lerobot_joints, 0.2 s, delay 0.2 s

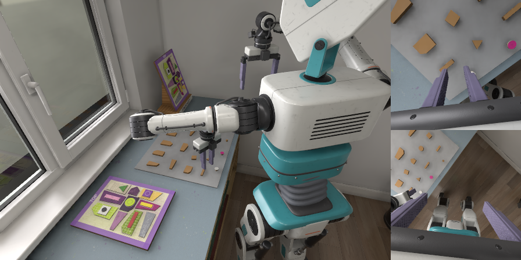R joints 117 6 -85 87 -63 98 -95, 370 40 1152, 0 0 -100, 0 -100 0, 128. L joints 68 78 -102 136 -119 72 92, 268 296 817, 0 0 -100, 46 -89 0, 36. Torso joints 391. Base. Camera -491 485 1590, 80 -14 -59, -21 -98 -4
{"right_j1.pos": 117.4, "right_j2.pos": 5.8, "right_j3.pos": -85.3, "right_j4.pos": 87.4, "right_j5.pos": -63.0, "right_j6.pos": 98.0, "right_j7.pos": -95.2, "right_grip.pos": 100, "left_j1.pos": 68.0, "left_j2.pos": 77.8, "left_j3.pos": -101.5, "left_j4.pos": 136.5, "left_j5.pos": -118.6, "left_j6.pos": 71.6, "left_j7.pos": 91.6, "left_grip.pos": 28, "t1.pos": 390.5, "forward.pos": 0.0, "left.pos": 0.0, "turn_left.pos": 0.0}

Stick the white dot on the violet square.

{"right_j1.pos": 117.3, "right_j2.pos": 5.8, "right_j3.pos": -85.2, "right_j4.pos": 87.5, "right_j5.pos": -62.9, "right_j6.pos": 98.0, "right_j7.pos": -95.2, "right_grip.pos": 100, "left_j1.pos": 65.9, "left_j2.pos": 68.9, "left_j3.pos": -100.7, "left_j4.pos": 137.8, "left_j5.pos": -121.3, "left_j6.pos": 75.0, "left_j7.pos": 101.7, "left_grip.pos": 28, "t1.pos": 390.4, "forward.pos": 0.0, "left.pos": -0.1, "turn_left.pos": 0.0}
